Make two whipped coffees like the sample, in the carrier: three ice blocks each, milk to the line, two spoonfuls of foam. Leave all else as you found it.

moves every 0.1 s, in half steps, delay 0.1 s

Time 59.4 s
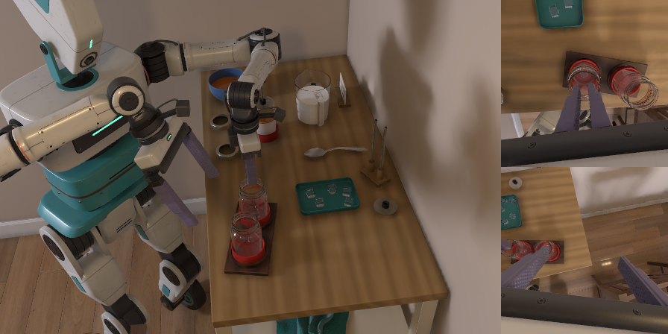C543 R458700449541591489474500404128e362655429 L479751514500600500517500402015e493695587

L521474504
L535484508500502500500
L545502511
L550522513
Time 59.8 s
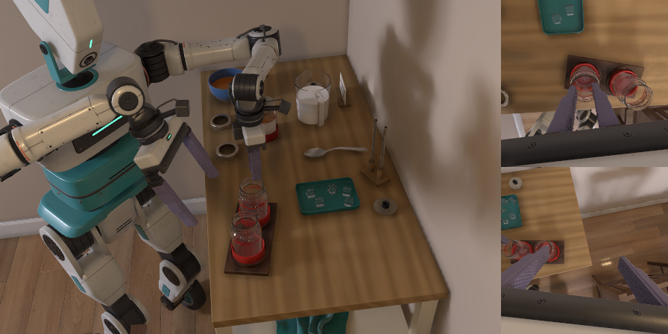C543 R458700449541591489474500404128e362655429 L483746515500600500517500401029e493694588

L560540514500502498500
L570550515
L574554517500502500500
L576556518
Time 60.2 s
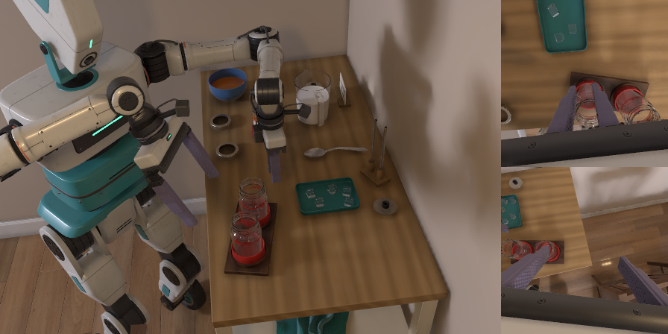C543 R458700449541591489474500404128e362655429 L496753518500600500516500401029e492697592

L578556518500502498500
L578556518500502498500
L574554517500502498500
L570550515500502498500
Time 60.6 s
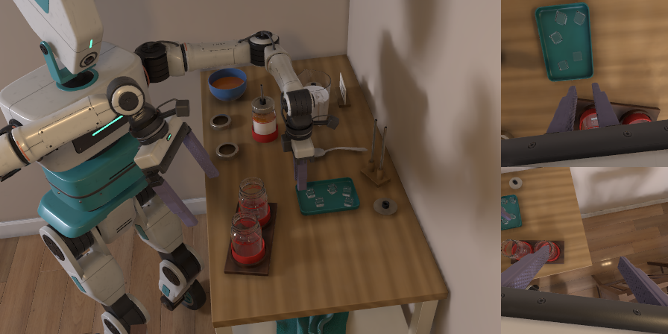C543 R458700449541590489474500404128e362655429 L513766522499600500514500401029e492702594

L554538513500502498500
L533524509
L516510502
hold
